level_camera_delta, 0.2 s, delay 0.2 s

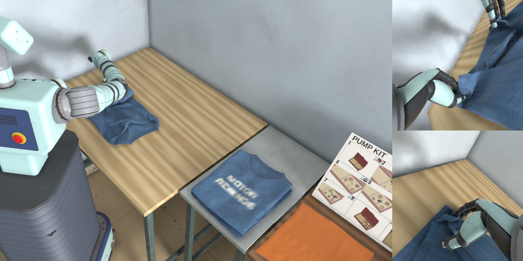R -405 1141 1538, -27 96 -4, 63 21 75, 58, tips 13 4 105, 18 75 106, 4 73 105. L -593 1143 1387, -4 99 13, 23 14 -96, 0, tips 14 -34 103, 18 -46 105, 4 -46 104. Base. Camera 1174, 3 69 72, 100 -5 0

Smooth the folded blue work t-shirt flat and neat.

R504501505500500500482t500513500i500492500m500492500 L500500500t501484493i499512495m500504498 B500500500
